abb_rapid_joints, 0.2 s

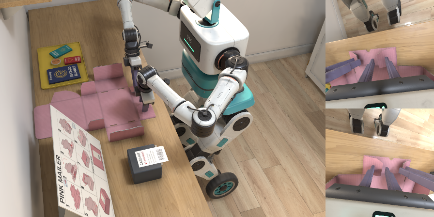R joints 106 36 -105 118 -79 61 -97, 386 -42 36, 3 32 -95, 8 95 32, 40. L joints 85 42 -81 115 -84 79 -113, 395 75 37, -3 -32 -95, 8 94 -32, 40. Torso joints 266. Base. Camera 748 1175 1199, -26 -65 -72, -93 37 1
T_ROB_R: MoveAbsJ [105.8,36.3,-105.4,117.9,-79.1,60.7,-96.8], vmax, fine, tool0;
T_ROB_R: g_MoveTo 40.1;
T_ROB_L: MoveAbsJ [84.5,42.3,-81.2,115.1,-84.5,79.1,-112.7], vmax, fine, tool0;
T_ROB_L: g_MoveTo 40.1;
Set_torso [266.0];
Set_base [0.0,0.0,0.0];

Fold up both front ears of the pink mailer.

T_ROB_R: MoveAbsJ [111.4,36.6,-102.3,116.5,-71.7,67.1,-98.6], vmax, fine, tool0;
T_ROB_R: g_MoveTo 40.0;
T_ROB_L: MoveAbsJ [91.0,41.8,-79.3,113.9,-78.7,84.7,-111.5], vmax, fine, tool0;
T_ROB_L: g_MoveTo 40.0;
Set_base [0.1,0.0,0.0];
